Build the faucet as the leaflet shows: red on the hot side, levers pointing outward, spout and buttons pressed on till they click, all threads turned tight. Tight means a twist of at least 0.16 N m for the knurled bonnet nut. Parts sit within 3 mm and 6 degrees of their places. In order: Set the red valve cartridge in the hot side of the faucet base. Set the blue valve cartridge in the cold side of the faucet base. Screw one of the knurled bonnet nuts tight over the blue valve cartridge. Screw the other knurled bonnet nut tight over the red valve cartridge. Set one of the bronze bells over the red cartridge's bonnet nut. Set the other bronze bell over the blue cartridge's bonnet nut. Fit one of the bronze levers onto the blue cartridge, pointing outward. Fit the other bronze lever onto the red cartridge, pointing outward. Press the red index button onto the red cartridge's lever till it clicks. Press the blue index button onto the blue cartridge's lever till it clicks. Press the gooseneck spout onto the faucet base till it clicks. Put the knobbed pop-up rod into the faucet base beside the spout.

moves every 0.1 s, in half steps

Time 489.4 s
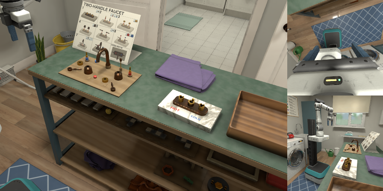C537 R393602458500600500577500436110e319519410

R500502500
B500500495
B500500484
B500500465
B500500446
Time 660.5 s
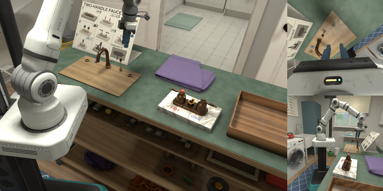C537 R480635535487599495531499405030e444535468

R418508570504500495500
R419514568503500497500
R419520568503500497500
R419528568504500495500
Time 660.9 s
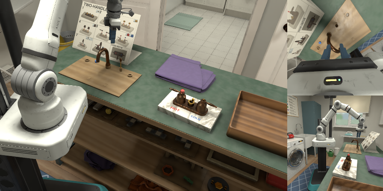C537 R462638550491600497531500405030e437537476

R422532567502500494500
R425542564502500494500
R428554561504500495500
R437568553503500497500
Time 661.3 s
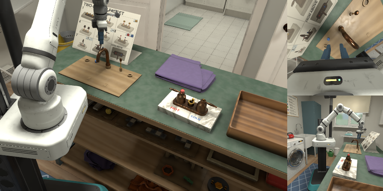C537 R446648564496600498531500405030e430543486

R445580545503500497500
R462590534504500495500
R474590523
R486572510501500496500
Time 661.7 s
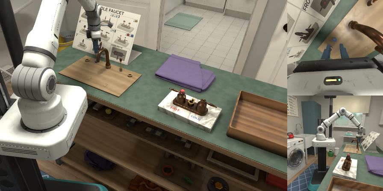C537 R438666571498600499530500405030e426553497

R494550504
R499526502503500499500
hold
hold
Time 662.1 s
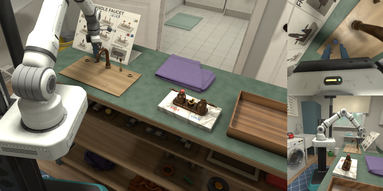C537 R438671571500600500531500405030e426556500

hold
hold
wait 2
R501518498
R503536499
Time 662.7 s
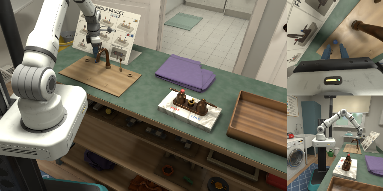C537 R438672571500600500531500405030e426557500

R503544499498500499500
R503544499
R500538500
R500530500
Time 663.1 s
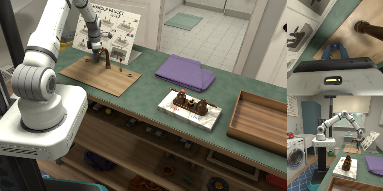C537 R438681571500600499531499405030e427561503

R500516500
hold
hold
R500502500500500500470
hold
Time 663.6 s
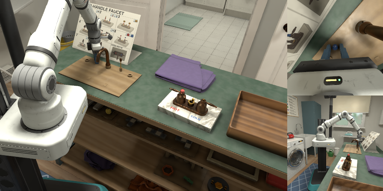C537 R438682571500600499531499405030e427562504

hold
hold
hold
hold
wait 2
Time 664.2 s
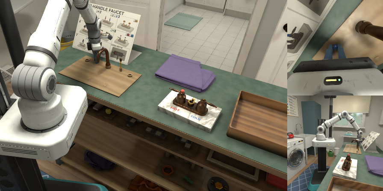C537 R438682571500600499531499405017e427562504

R503480499
R503454499
R506426496
R512410489
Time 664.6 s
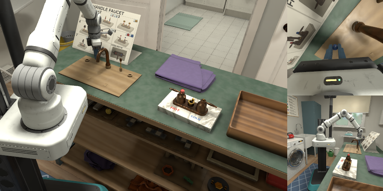C537 R439673570500600500531500405017e427557500

R523402482
R531404474
R543412464
R557424455
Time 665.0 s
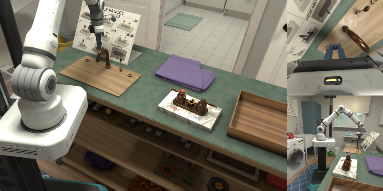C537 R445652565500600500531500405017e428545489

R568440446
R574454440
R578470435
R583482432
